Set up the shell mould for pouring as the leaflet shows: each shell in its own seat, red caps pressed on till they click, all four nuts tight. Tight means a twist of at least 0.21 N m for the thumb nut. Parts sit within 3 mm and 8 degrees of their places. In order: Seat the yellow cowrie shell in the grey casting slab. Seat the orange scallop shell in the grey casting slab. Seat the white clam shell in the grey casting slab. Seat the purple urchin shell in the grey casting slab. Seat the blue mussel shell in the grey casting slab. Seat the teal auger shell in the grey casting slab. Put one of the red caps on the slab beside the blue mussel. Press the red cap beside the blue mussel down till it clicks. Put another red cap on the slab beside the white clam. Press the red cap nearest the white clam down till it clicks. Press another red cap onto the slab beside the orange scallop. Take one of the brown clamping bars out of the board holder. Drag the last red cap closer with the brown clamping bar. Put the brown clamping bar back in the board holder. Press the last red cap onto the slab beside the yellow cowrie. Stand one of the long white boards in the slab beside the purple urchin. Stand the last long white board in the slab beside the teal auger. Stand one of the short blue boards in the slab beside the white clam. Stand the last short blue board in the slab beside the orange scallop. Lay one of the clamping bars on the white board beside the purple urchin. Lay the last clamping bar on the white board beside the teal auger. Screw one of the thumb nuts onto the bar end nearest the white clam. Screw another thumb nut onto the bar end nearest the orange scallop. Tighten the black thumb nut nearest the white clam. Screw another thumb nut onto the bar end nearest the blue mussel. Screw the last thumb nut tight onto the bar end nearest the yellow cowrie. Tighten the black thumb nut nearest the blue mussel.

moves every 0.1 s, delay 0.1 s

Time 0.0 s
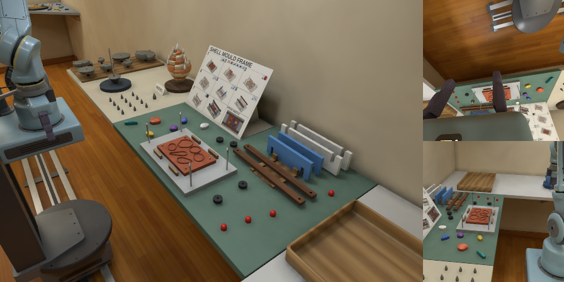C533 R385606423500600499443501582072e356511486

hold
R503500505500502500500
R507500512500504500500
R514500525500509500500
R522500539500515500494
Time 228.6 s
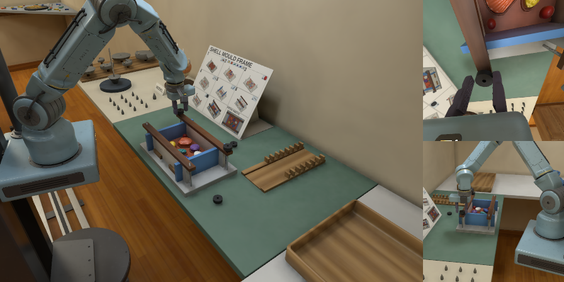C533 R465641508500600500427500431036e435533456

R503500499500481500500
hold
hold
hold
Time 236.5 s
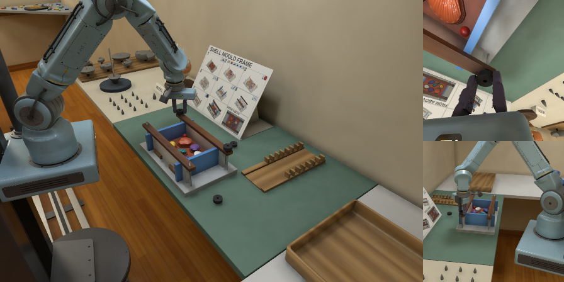C533 R464641511500600500403500524028e431530464

R505501506500555500500
R506501505500555500500
R507501504500556500500
R508502502500556500500
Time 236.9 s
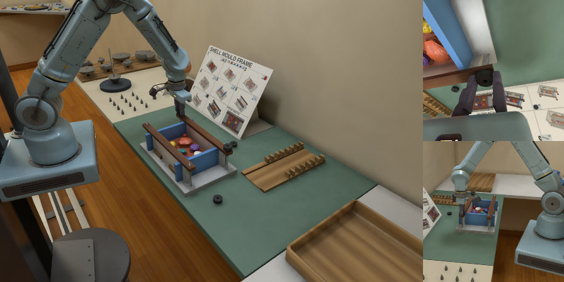C533 R466641513500600500453500588028e427528473

R508502501500555501500e497501514
R508502499500555501500e497501513
R507502497499556500500e496501515
R507502496499557500500
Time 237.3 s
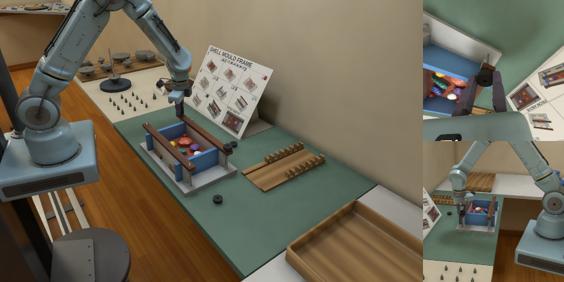C533 R468641514500600500535500594028e425528480

R506502495499556500500
R504502494499555501500
R503502493500556501500
R501503492500556501500
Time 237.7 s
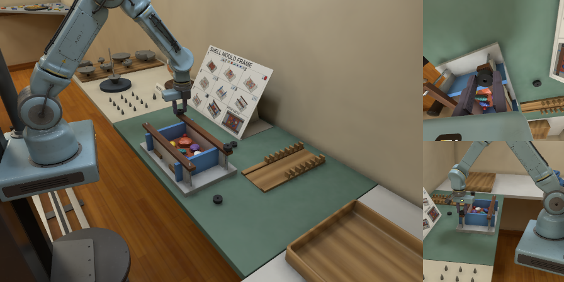C533 R471641512500600500593500536028e422528487

R500503492499556501500
R498503492499556501500
R496503493499556501500
R495503493499555501500e491503515
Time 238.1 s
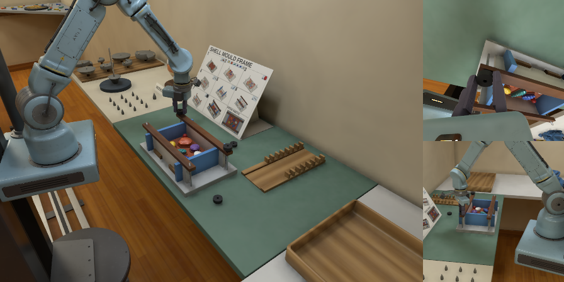C533 R471641509501600500588500453028e418528494

R493503495499555501500e491503516
R493504496499554501510
R494503497499537501507
hold
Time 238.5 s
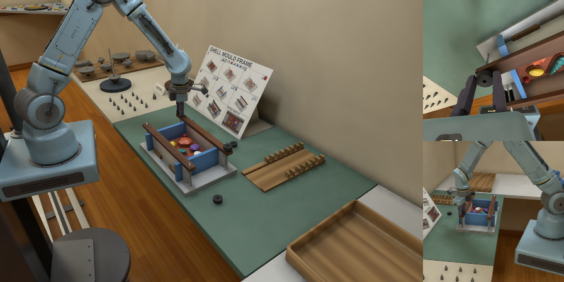C533 R469641507500600500528500404034e414529501

R499501500500502500500
R500501501500498500500
R502501501500481500500
R506500501501458500500
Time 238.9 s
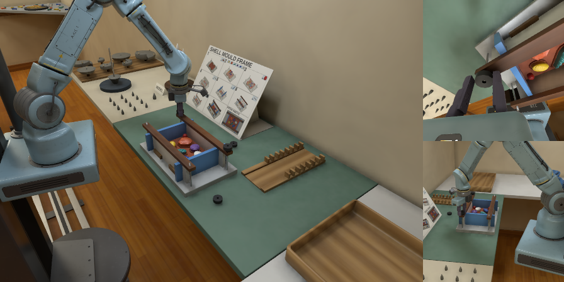C533 R468641507500600500527500404035e413530502

R508500502501446500500
R507500504501443500500
R505500507501443500500
R504499508500444499500e511499482
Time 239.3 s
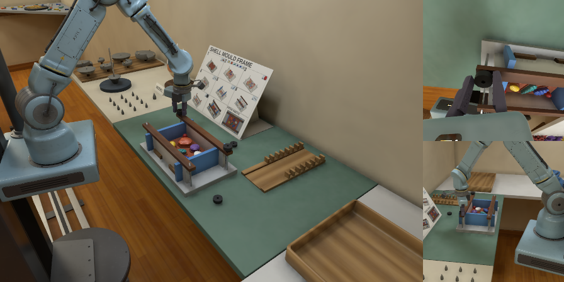C533 R471641508500600500588500453035e417529496

R501499508500444499500
R499499508500443500500
R498500508500443500500
R497500508501444500500
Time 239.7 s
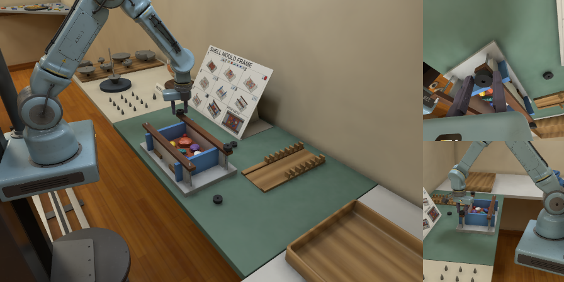C533 R471641512500600500594500535035e422529488

R495500506500444500500
R493500504500444500500
R492500504500443500500
R492500502500444500500
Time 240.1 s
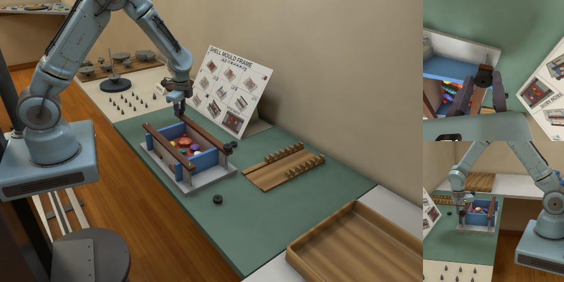C533 R469641514500600500534500594035e424529483

R492500500500444500500e507500481
R492500498500444500500
R493500496500444500500
R493500495500444500500
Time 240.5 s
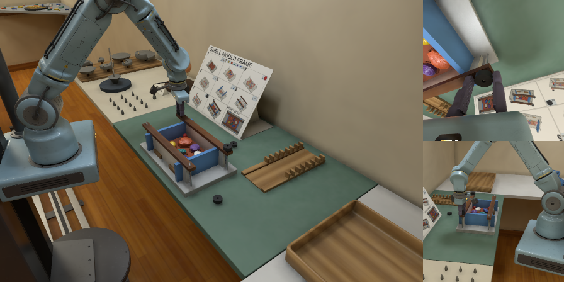C533 R466641514500600500452500588035e427529475

R494500493500444500500
R496500493500444500500
R499500493500444500500
R502500492500446500465
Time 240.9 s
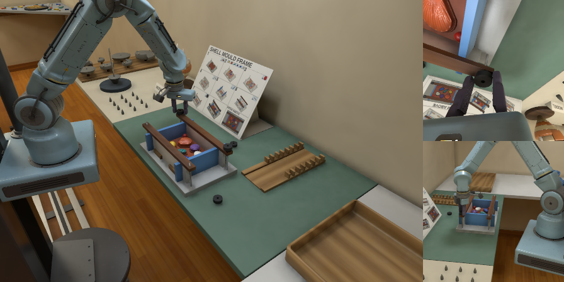C533 R463641511500600500402500521035e430529467

R502500494500463500500
R502500498500484500500e505504491
hold
R501500500
